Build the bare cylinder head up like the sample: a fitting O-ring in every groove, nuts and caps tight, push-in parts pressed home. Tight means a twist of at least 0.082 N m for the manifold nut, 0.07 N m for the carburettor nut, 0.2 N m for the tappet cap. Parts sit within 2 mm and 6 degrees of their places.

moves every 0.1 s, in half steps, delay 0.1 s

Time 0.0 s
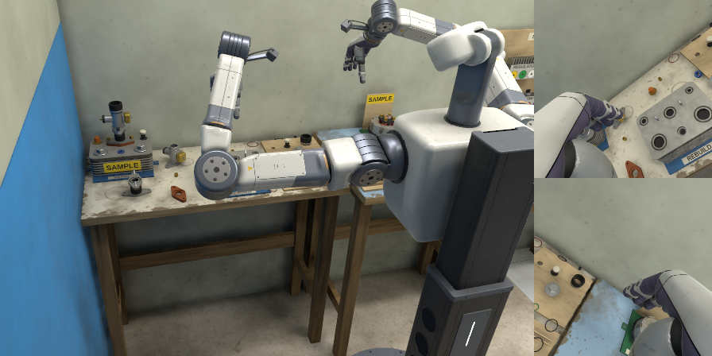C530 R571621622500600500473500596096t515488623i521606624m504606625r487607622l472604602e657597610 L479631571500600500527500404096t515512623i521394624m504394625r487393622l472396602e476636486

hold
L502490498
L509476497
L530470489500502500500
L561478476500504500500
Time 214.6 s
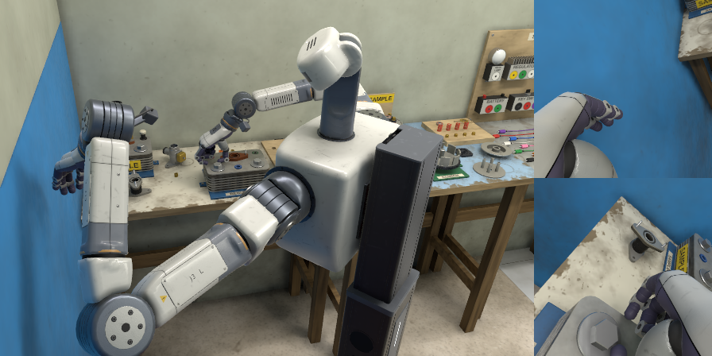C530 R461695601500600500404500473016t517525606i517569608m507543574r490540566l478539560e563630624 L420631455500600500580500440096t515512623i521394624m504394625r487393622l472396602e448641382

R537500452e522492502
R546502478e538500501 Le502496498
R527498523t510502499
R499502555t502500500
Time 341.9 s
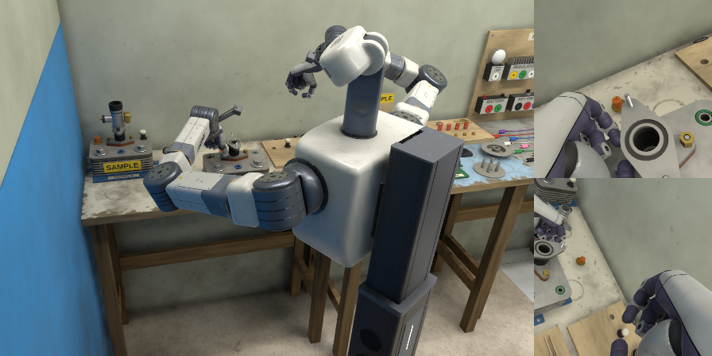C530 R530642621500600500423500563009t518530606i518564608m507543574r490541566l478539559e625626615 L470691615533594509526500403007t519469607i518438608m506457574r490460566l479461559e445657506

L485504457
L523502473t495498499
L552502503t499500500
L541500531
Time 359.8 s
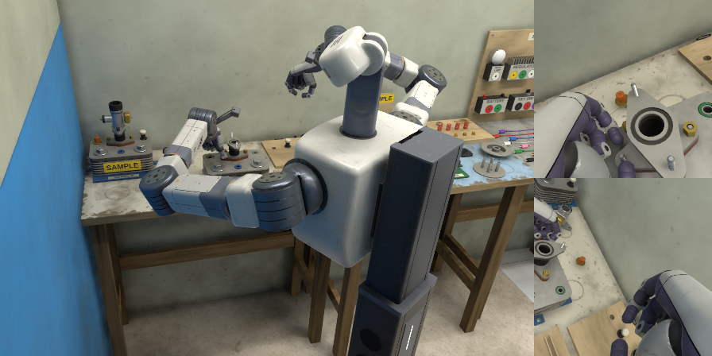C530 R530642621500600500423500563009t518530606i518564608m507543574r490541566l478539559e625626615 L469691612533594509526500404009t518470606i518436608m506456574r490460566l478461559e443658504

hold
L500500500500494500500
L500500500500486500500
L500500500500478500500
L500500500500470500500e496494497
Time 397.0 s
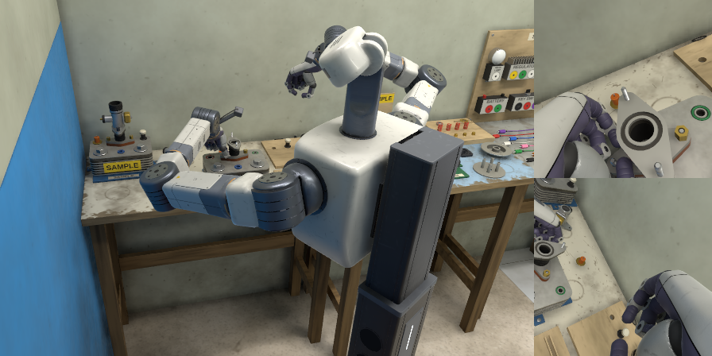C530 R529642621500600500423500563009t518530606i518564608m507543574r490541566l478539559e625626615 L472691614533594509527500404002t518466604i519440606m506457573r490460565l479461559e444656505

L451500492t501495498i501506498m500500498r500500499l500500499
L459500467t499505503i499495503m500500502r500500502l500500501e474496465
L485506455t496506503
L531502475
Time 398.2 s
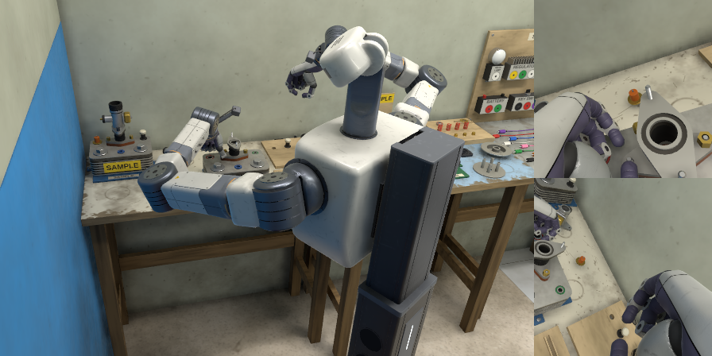C530 R530642621500600500423500563009t518530606i518564608m507543574r490541566l478539559e625626615 L466691612531594514541500409007t518469607i518438608m506457574r490460566l478461559e441656502

L552502515500480500500t500500499i500501499e519498530
L532500540500482500500t500497499i500504498m500500499r500500499
L493502541498482500500t500493498i501508497m500500497r500500497l501500498
L459500513500488500500t503488495i502510495m500500497
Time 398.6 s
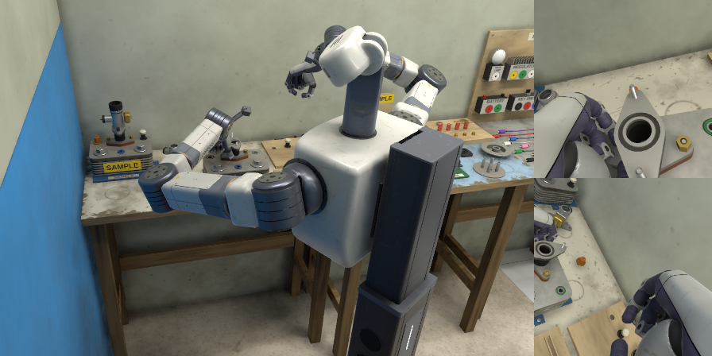C530 R530642621500600500423500563009t518530606i518564608m507543574r490541566l478539559e625626615 L472691614529594519555500416006t515468606i518439607m506457574r490460566l478461559e444656506

L450500481m500500497r500500497l501499497
L473500457t500504502i499495503m500500502r500500502l500500502
L504504454t497509504l500500502
L541502487t498508504l500501502
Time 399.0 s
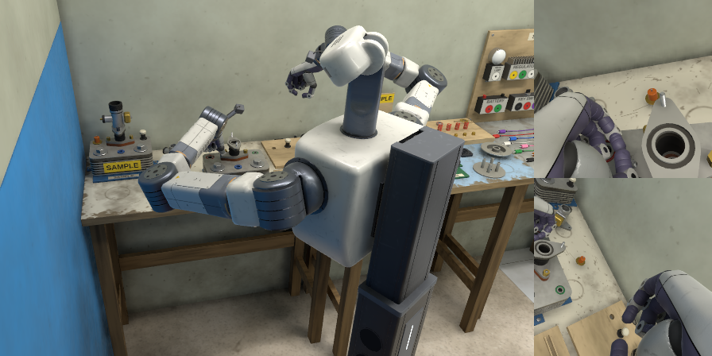C530 R530642621500600500423500563009t518530606i518564608m507543574r490541566l478539559e625626615 L466691610528594520558500418000t519462604i519443606m506457572r490460564l479460558e441657501

L551500523m500500501l500500501e521496534
L529500546m500500501e525488543
L513496555500506498500
L466502523498512502500t500499500
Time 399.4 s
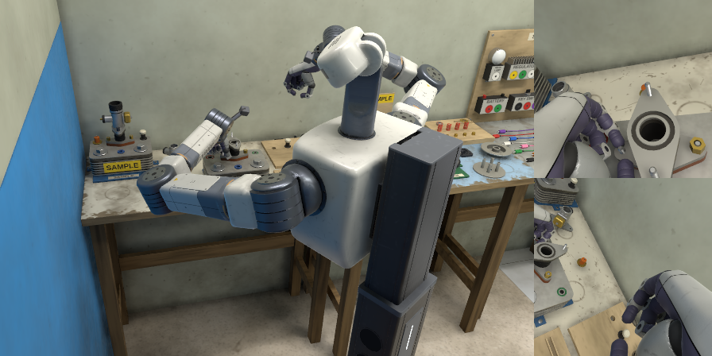C530 R529642621501600500422500563009t518530606i518564608m507543574r490541566l478539559e625626615 L472691614528594520558500418005t517468607i518439608m506457574r490460566l479461559e445655507

L452498486502524500500
L465498457502528500500
L490500452500528500500
L524504476500530500500t495498498
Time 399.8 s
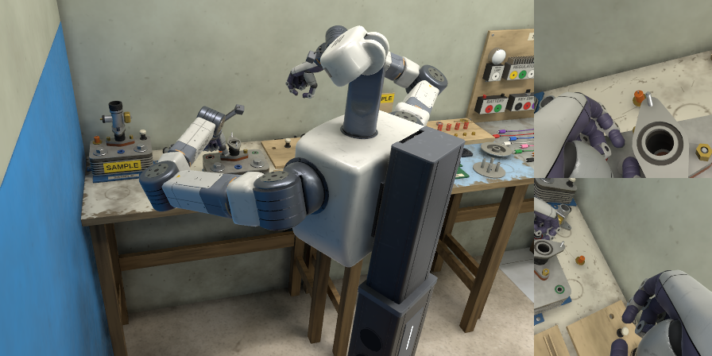C530 R530642621500600500423500563009t518530606i518564608m507543574r490541566l478539559e625626614 L467691613530594516546500411006t521469608i518439608m506457574r490460566l479461559e442655503

L553502511500532500500t499500499
L540500537500532500500
L530498550500534498500
L496498538500534500500
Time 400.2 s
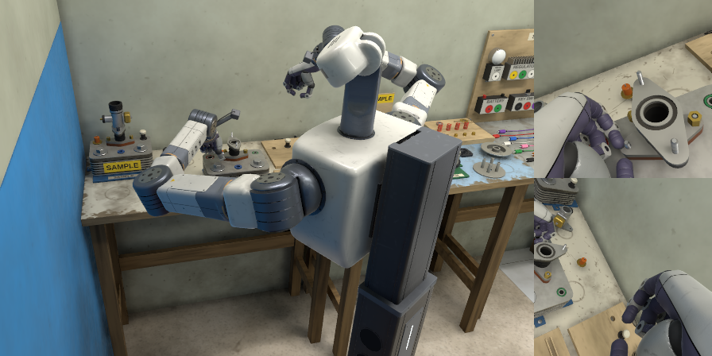C530 R528642620501600500422500563009t518530606i518564608m507543574r490541566l478539559e624626615 L469692611533594510528500404004t517467606i518440607m506457574r490460566l479461559e442656502

L452498508500532500500
L452500473500530500500
L471502456500528502500
L508508465500518502500e484504475
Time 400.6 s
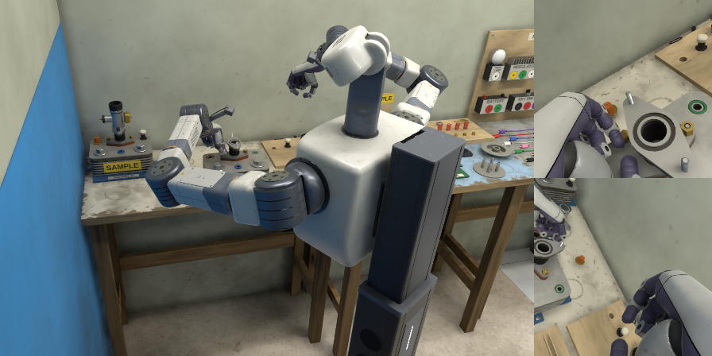C530 R530642621500600500423500563009t518530606i518564608m507543574r490541566l478539559e625626614 L468690614535594501505500400003t524466606i518439608m506457574r490460566l479461559e445655507

L541502485500506498500t497503500i500498500
L531500507500488500500
L501498518500476500500
L485498516500480500500
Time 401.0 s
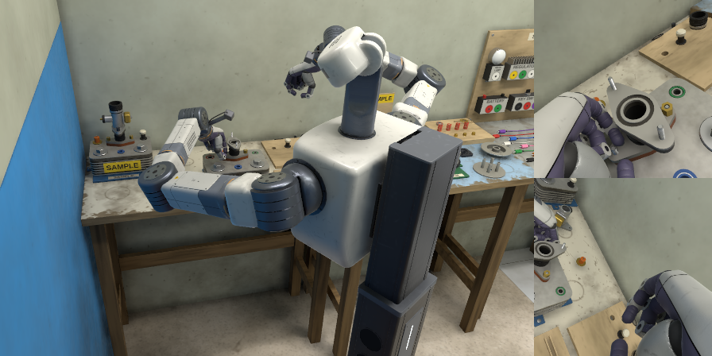C530 R530642621500600500423500563009t518530606i518564608m507543574r490541566l478539559e625626615 L471691611534594501503500400007t517469606i518437608m506457574r490460566l479461559e443655505

L489500506
hold
hold
hold
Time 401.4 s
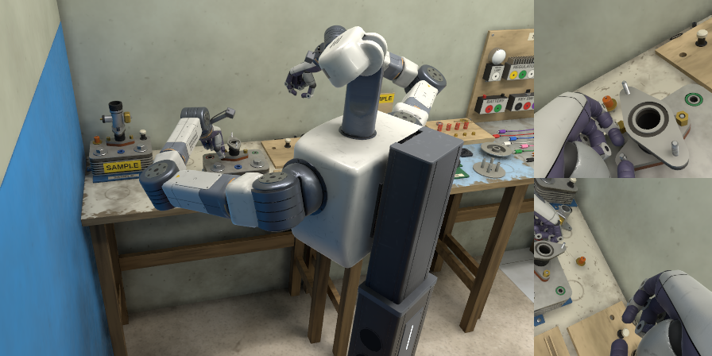C530 R529642621500600500423500563009t518530606i518564608m507543574r490541566l478539559e625626615 L469691612534594503509500400008t517469606i518437608m506457574r490460566l479461559e443655505

hold
L500500500500494500500
L500502500500488502500
L500500500500482502500
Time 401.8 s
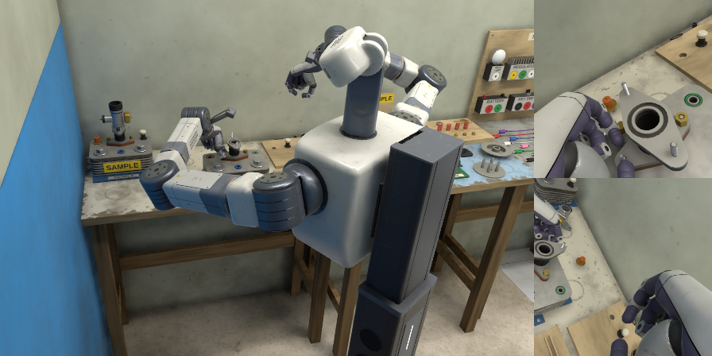C530 R529642621500600500423500563009t518530606i518564608m507543574r490541566l478539559e625626615 L469691612534594503510500401008t517469606i518437608m506457574r490460566l479461559e443655505

L500500498500476502500
L500500498500470502500
L498500498500466502500
L500500500500464502500
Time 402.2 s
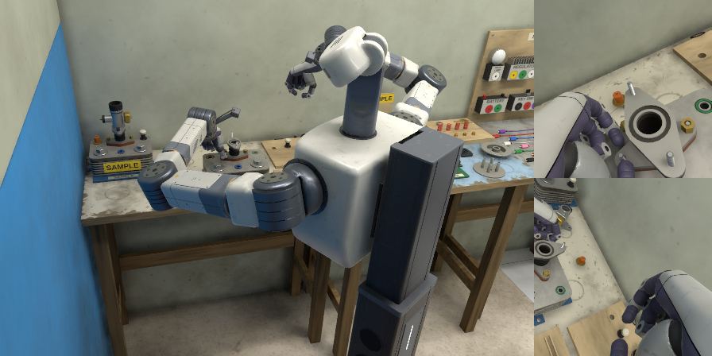C530 R530642621500600500423500563009t518530606i518564608m507543574r490541566l478539559e625626615 L469691612532594508526500404008t517469606i518437608m506457574r490460566l479461559e442654504

L500502500500464500500
L502500500500464500500e503498505
L500500498500464498500
L500498498500466498500
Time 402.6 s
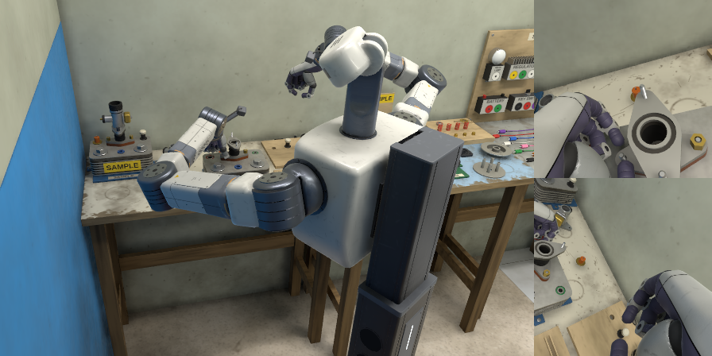C530 R530642621500600500423500563009t518530606i518564608m507543574r490541566l478539559e625626615 L469691612528595516550500413008t517469606i518437608m506457574r490460566l479461559e442655504

L500502498500472498500
L500500500500478500500
L500502500500484500500t500495500i500505500
hold
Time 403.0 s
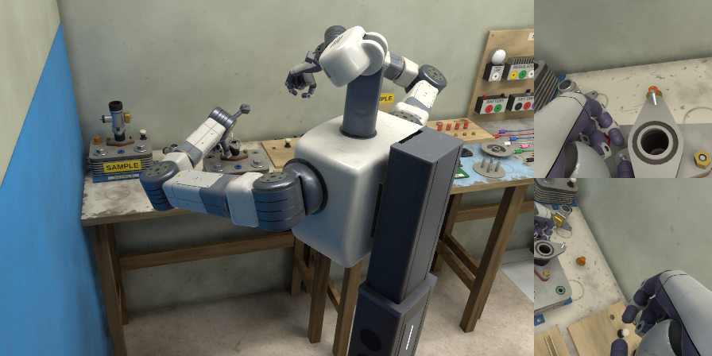C530 R530642621500600500423500563009t518530606i518564608m507543574r490541566l478539559e625626615 L469691612525594522566500425008t517469606i518437608m506457574r490460566l479461559e443655505

Li500505500
Li501506500
L500500500500502500500t500499500i501506500
Lt500502500i501506499
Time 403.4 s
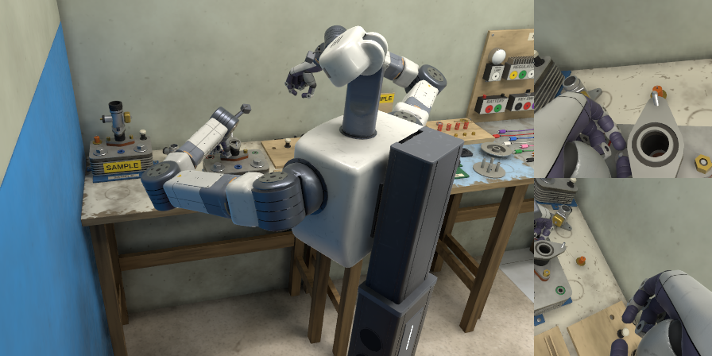C530 R529642621500600500423500563009t518530606i518564608m507543574r490541566l478539559e625626615 L469691612525594523569500428000t517465606i518443608m506457574r490460566l479461559e444656505

L500500502500504500500t500501499i500501498
L500500502500516500500t501495496i501506495m500500498r500500498l500500498
L500498500500530500500t501491496i501507495m500500497r500500497
L498498500500538500500t501494498i501505497m500500497l501500497e488490488
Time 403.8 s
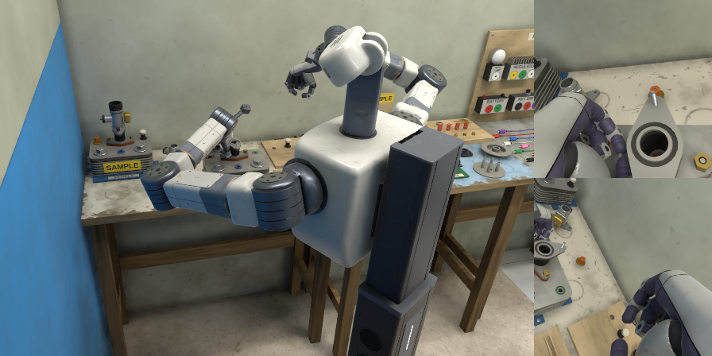C530 R529642621500600500423500563009t518530606i518564608m507543574r490541566l478539559e625626615 L469692613526594522565500424000t517465605i519447607m506457574r490460566l479461559e443656505

L498498500500536498500t501493497i502508496m500500497r500500497
L498498500500524498500t501492496i502509495m500500497r500500497l501499498
Lt500491495i501510494m500500497l500500498
Lt501490495m500500497r500500497l500500498
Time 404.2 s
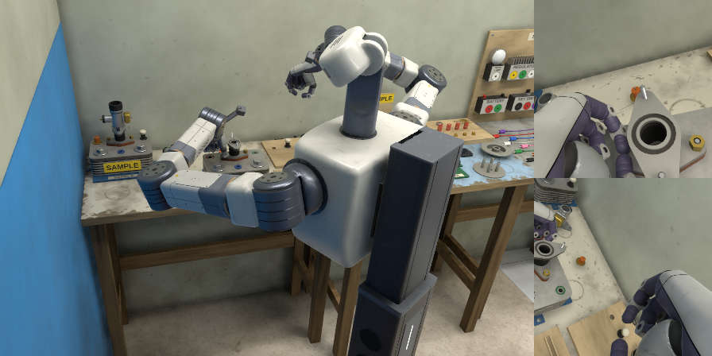C530 R530642621500600500423500563009t518530606i518564608m507543574r490541566l478539559e625626615 L469691612531594515546499411000t518463605i522450606m506457570r491460562l479460556e442654503

Lm500500497l500500498
L494504499t501492497i501506497m500500497r499499498l500499498
Lt500495499i500504499m500499498
Lt500497500i500502500m500499501r499499501l500500501
